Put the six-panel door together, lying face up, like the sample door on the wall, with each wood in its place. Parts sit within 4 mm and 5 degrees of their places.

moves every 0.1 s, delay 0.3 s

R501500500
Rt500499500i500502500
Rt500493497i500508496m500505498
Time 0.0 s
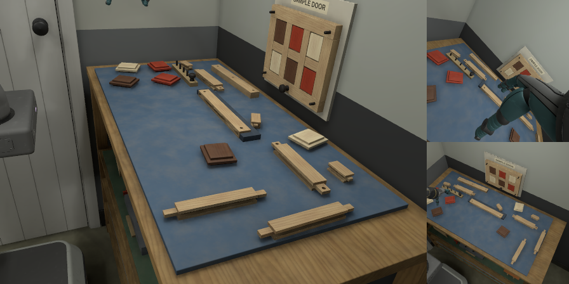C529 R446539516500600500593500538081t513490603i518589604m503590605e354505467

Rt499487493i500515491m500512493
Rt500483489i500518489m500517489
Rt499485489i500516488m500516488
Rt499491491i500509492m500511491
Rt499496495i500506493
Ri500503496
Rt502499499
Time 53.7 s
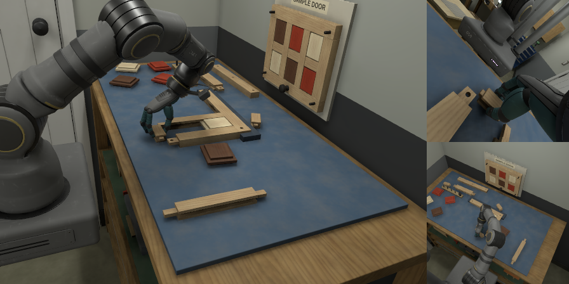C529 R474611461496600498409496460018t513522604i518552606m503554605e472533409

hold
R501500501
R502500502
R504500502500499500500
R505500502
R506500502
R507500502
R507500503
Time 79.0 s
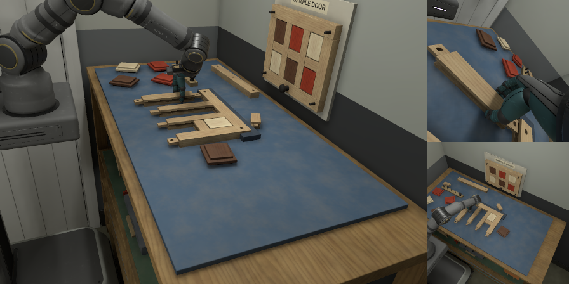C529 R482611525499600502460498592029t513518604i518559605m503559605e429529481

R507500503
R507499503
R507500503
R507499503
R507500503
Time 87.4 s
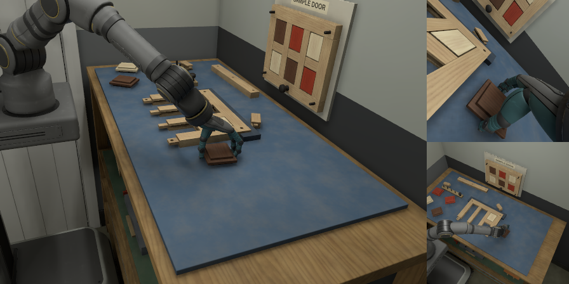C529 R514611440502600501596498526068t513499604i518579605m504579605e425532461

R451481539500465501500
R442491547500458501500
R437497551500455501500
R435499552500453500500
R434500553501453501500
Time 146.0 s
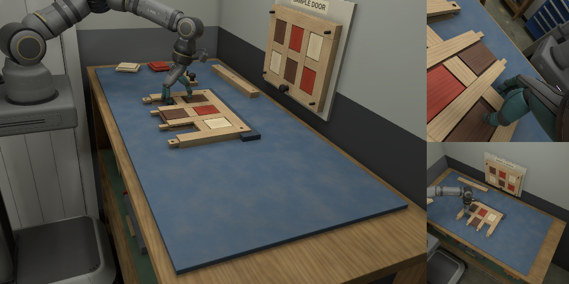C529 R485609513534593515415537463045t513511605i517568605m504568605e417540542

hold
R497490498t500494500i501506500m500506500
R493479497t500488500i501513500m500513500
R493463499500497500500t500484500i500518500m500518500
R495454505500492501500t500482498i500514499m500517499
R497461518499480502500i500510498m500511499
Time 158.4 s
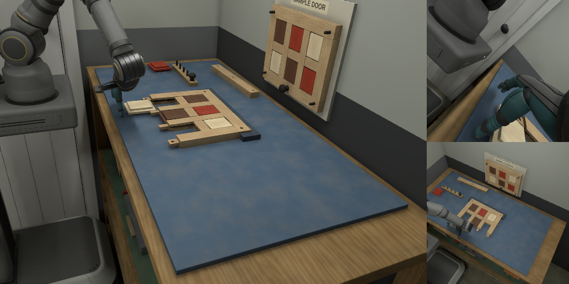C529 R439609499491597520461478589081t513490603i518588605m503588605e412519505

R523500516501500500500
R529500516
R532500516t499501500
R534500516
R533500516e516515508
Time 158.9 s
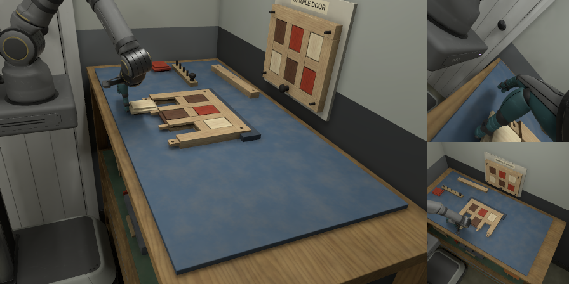C529 R443609507491597521461477589081t513490603i518588605m503588605e410518508

R529500514t499500500
R523500511
R515500507
hold
hold
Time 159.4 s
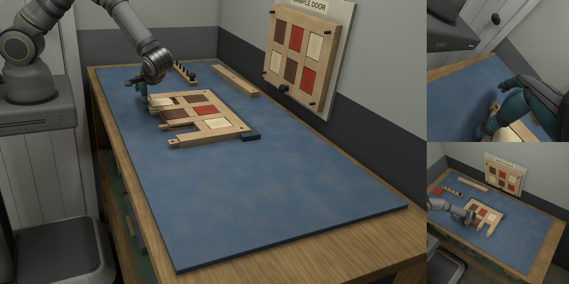C529 R455609513490597521461477589081t513491603i518588605m503588605e417523510

hold
hold
R496490498t500496499i500504499m501504499
R493479498t500490495i500507496m501507496
R493467509499499500500t500492496m500506497
R494463524498499500500t500496498i500505497m500504498
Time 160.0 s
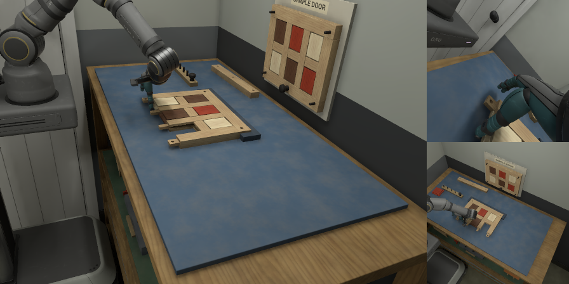C529 R458609514491597521461477589081t513491603i518588605m503588605e418525510

R496471548497498499500i500504497
R496484567497498498500
R496495580497498498500
R496500585496498498500
R496502586496498498500e490500527
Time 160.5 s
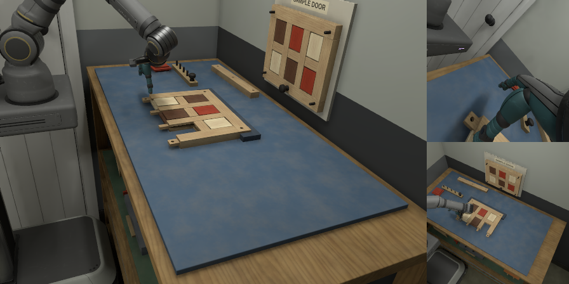C529 R456598523491598519460479589081t513483600i517592603m503595602e411518512

R496502586496497498500
R496502587496497498500
R495502587496498497500
R495502587497498497500
R495503585497498497500
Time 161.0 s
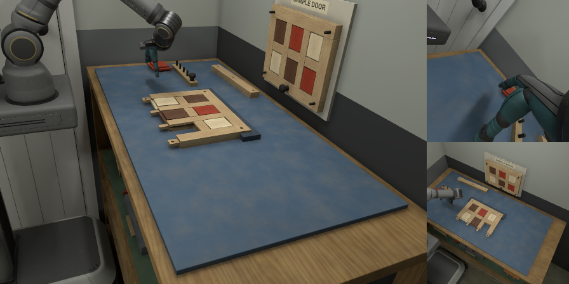C529 R456598556493599512456486589081t513483600i517592603m503595602e406517522

R496505578497498498500
R497508568497498498500
R498514547
R499517528
R500514512e502510510
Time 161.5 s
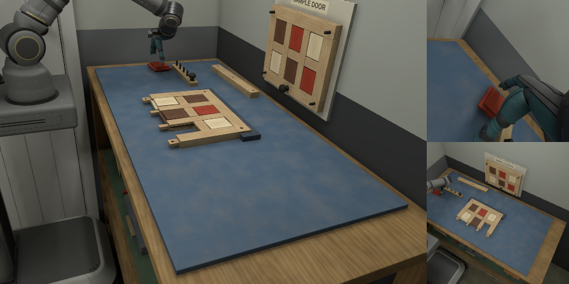C529 R455599587496600507453492588081t513483600i517592603m503595602e407522534

hold
hold
R501501499
hold
hold
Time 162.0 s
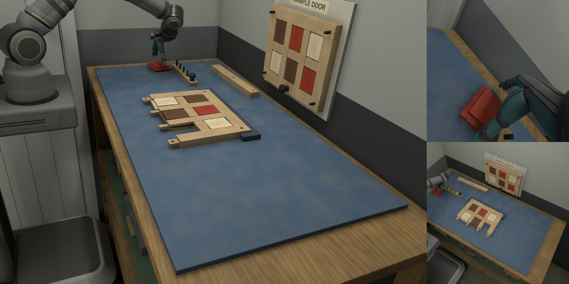C529 R455604599497600505452494587081t513483600i517592603m503595602e409529540

R501509500500500499500t500507503i500493502m500495503
R501517500
R501521500i500494502m500495503
R501518500t500505502i501498500m500494501
R500512500i501500499m500494500
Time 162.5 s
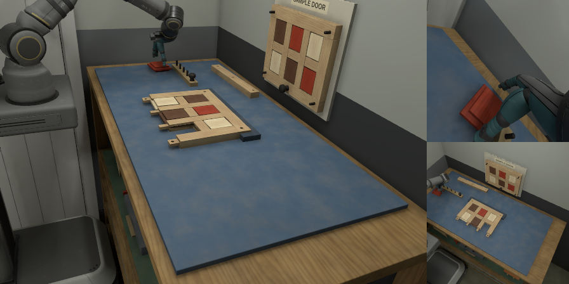C529 R455606599497600505452494587081t513486602i517587605m503593604e409529541

Ri500504499
Rt500499500i500504499m500495500
Rm500495500
Rm500495501
Rt500507502i500498501m500499500
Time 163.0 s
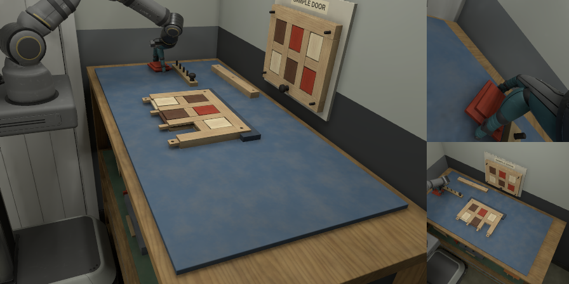C529 R455611600498600505452494587081t513490603i518585606m504585605e411531542

Rt500513503i500494501m500498500
Rt500517504i500491502m500496500
Rt500515503m500495500
R500497499t500516503i500490502m500491500
R500487499
R501474498500501500500
R502461492500503500500
R503456482500506500500
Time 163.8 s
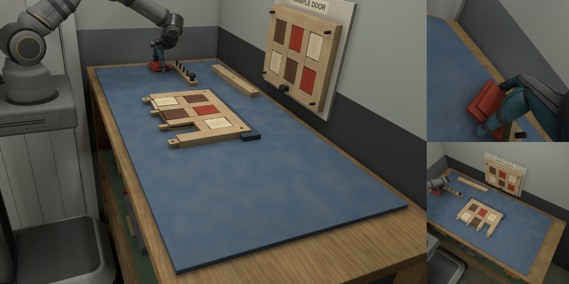C529 R455611600498600505452495588080t513492604i518585605m504584605e411531542

R504465460500513500500
R507479439500520500500
R508491423500525501500e477467463
R509497416500527501500e477471463
R509499414500528501500
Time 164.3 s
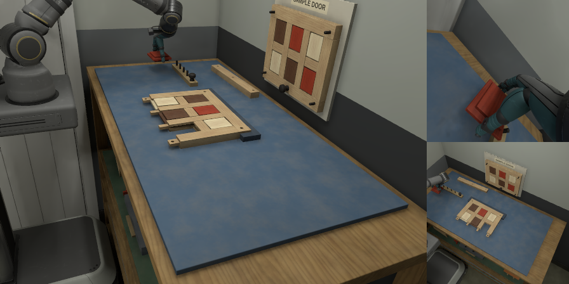C529 R456599595498600505457495590080t513492604i518584606m504584605e406524537

R509500414500528500500
R509500414500528500500
R509500414500528500500
R510500414499528501500
R510500414499528501500
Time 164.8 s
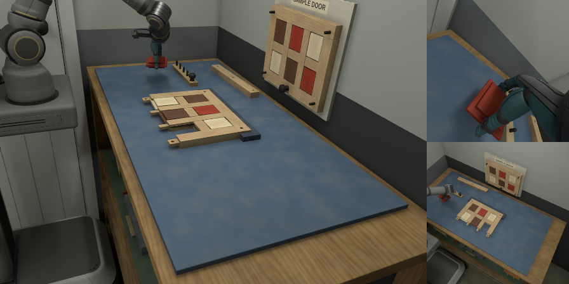C529 R458596563500600506492494600080t513492604i518584606m504584605e397512522

R510500415499528501500
R509500415500528500500
R509500415500528500500t499515503
R509500414500528500500
R509500414499528501500
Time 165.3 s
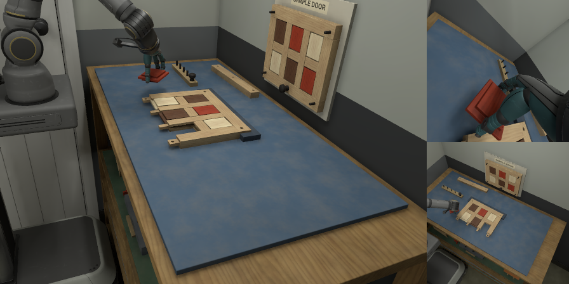C529 R461597529502600506531494595080t513492604i518584606m504584605e391508511

R510500415499528501500e517506494
R510500415499528500500
R510500415499528500500
R510501416499527500500
R509503420499526500500
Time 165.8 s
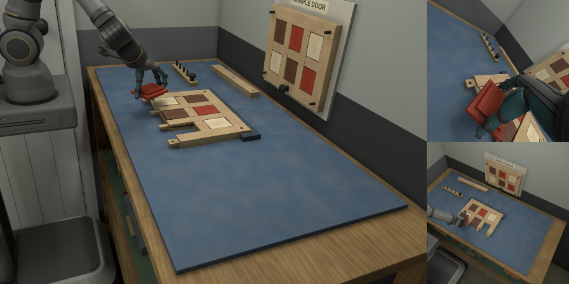C529 R464597494503600505565494576080t512491604i518584606m504584605e393509506

R509513435500522500500
R508523453500516500500
R507530474500509500500
R505532489
R504529498
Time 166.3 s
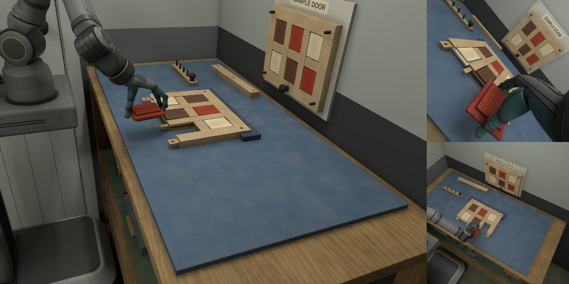C529 R466598462505600503588494548080t512491604i518584606m504584605e404514501

R503525501499501500500
R502517501e510507500
R501509501e506505502
hold
hold
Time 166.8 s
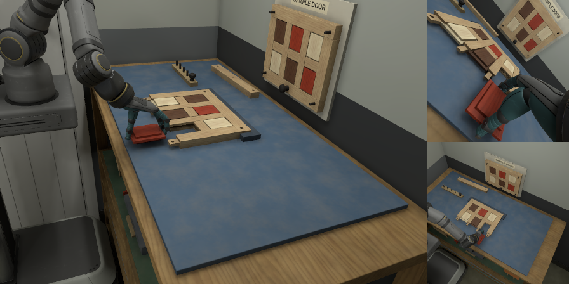C529 R468608455505600503591494541080t512491604i518584606m504584605e412520497

Rt501515503i499491501
hold
R501500501
R501499502
R502499503
R504499504
R505499504
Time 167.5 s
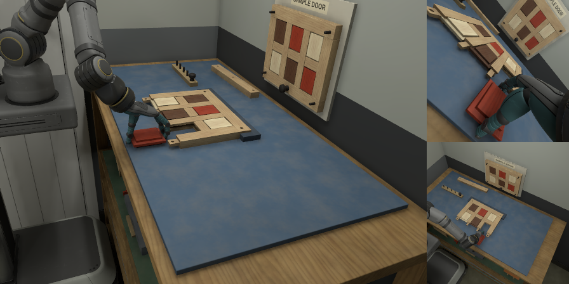C529 R468611455505600502591495540080t512491604i517583605m503583605e414521498

R506499503500501499500
R506499503
R506500503
R505500503500500500500
hold
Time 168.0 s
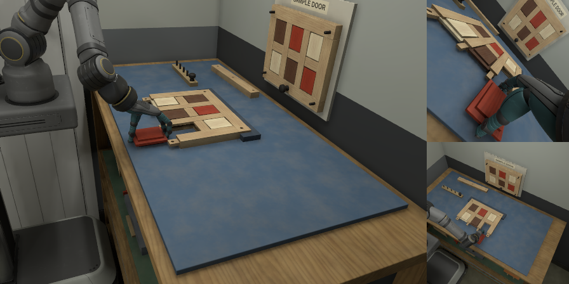C529 R470611456505600502591495540080t513491604i517583605m503583605e414521498

hold
R501499500
hold
hold
R507500503t500511503i500494502m500494501
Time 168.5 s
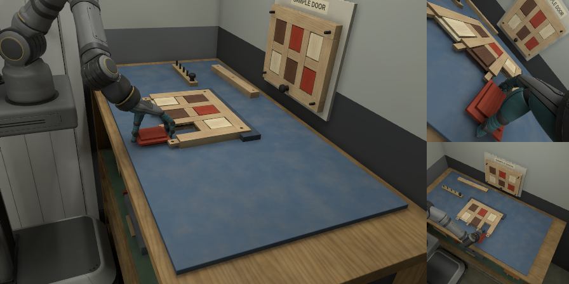C529 R471611457505600502592494540080t513491604i517583605m503583605e414521499

R514500506t500504501i500498500m500498500
R520499510501500498500t500499500i500501500m500501500
R524497512502500496500t500499500
R527494513505500490500t500499500i500502500m500502500
R529492513507500485500t500499500i500502500m500503500
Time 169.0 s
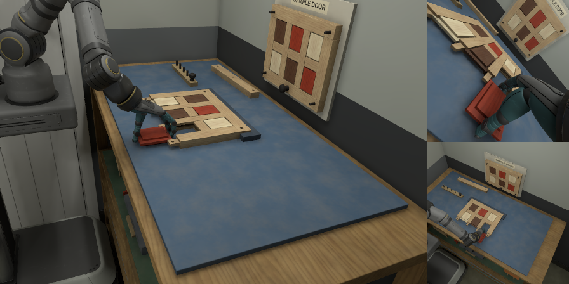C529 R473611458505600502592494540081t513490604i517584606m503583605e415522499

R530491514508500484500t500496498i500505498m500507499
R530492515507500485500t500495497i500507497m500508498
R528494513
R524497511t500499499
R516499508501500498500
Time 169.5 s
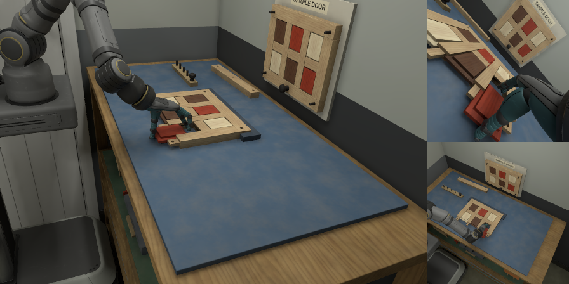C529 R484609462518598508590480539081t513487602i517587605m503587605e416524498

hold
hold
hold
Rt500501500
hold
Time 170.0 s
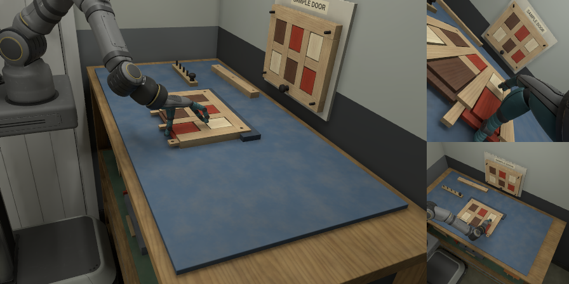C529 R493608466526596512588471538081t513483600i517590604m503593603e418525497

Rt500501500
Ri501502499
R498494499t500506503i501493501m500495502
R494486497t500511504i500487501m500489502
R493479496i500488501m500489502
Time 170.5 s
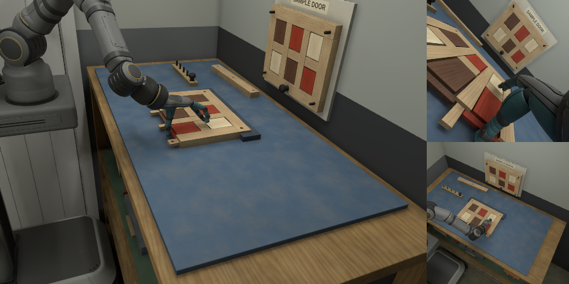C529 R493608467527596512588471538081t513485600i517590604m503593603e418525497

R495476497t500497499i500493499m500490501
R497480498i500493499m500489500
R499487500i500490499m500488500
R500494500i500489500m500488500
Ri500490500m500488500
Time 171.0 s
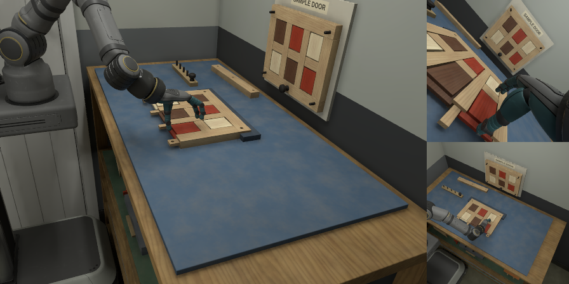C529 R491602466527596512588471538073t513493604i518576606m503582605e415523498

Ri500495500m500489500
Ri500496500m500495500
Rt500503501i500499500m500500499
Rt500508503i500496500m500500499 B500499500
Rt500505502i500499500m500498500 B500493500
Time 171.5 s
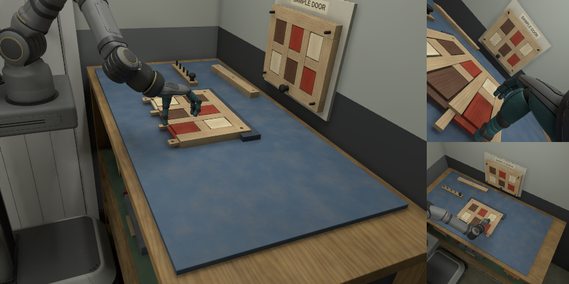C529 R491599465527596512588471538065t513486602i518562605m503564605e414521498

Rt500508502 B500483500
Rt500510501 B500471500
Rt500511500 B500461500
Rt500512500 B500452499
Rt500511500 B500445499
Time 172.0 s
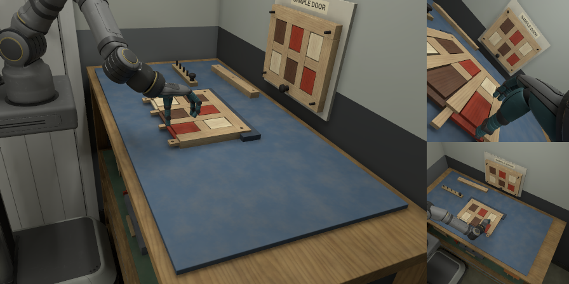C529 R492599463527596512588471538056t513492604i517560605m503561605e415521495

Rt500512500 B500438500
Rt500512500 B500433500
Rt500503500i500498500m500498500 B500430499
Rt500501500i500501500m500499500 B500430499
Rt499504500i500501500m500500501 B500431500
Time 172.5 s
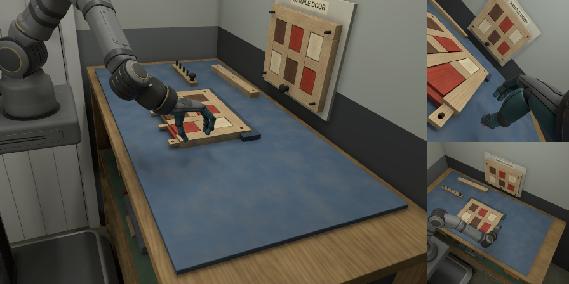C529 R502599439527596512588471538039t513509605i518560605m503561605e425521472

Rt500506499i500498499m500499499 B500434500
Rt500501500i501500500m500501500 B499438500
Rt500501500i500501500 B499445499
B500452499
Rt500501500i500501500 B500461500
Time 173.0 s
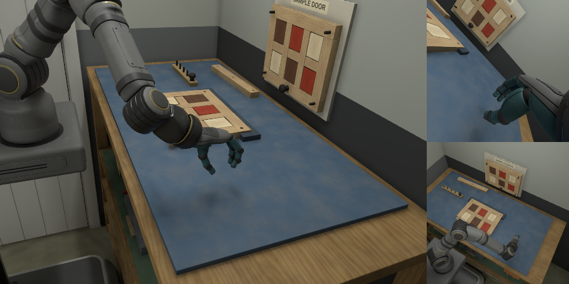C529 R517599406527596512588471538031t513517605i518560605m503560605e440521439

B500471500
B500483500
hold
hold
hold
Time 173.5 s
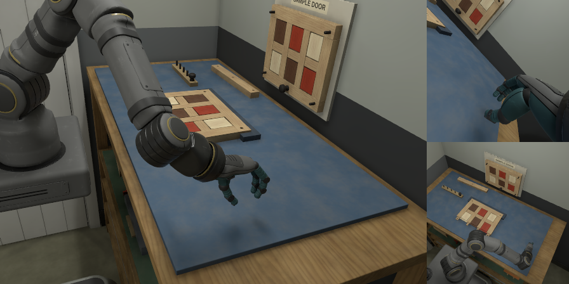C529 R526599384527596512588471538030t513518604i518560605m503560605e449521417

hold
R500500502t500499500i500501500m500501500
R500500515t500494500i500506500m500507500
R499500531499500501500t500488500i500512500m500512500
R498500552499500502500t500484500i500516500m500516500
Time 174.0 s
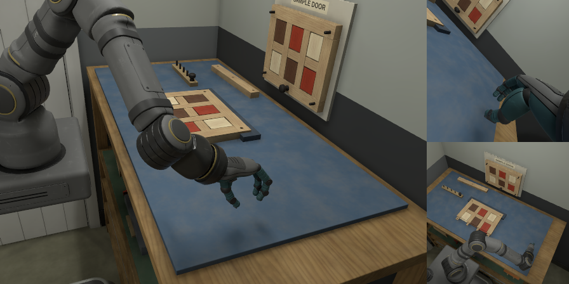C529 R527599383527596512588471538030t513518604i518560605m503560605e449521416

R497501569499500503500t500482500i500517500m500517500
R496501580499500503500t500482499i500516500m500518500
R494501585498500504500i500511499
R492501587498499504500i500507499
R490501587498499504500
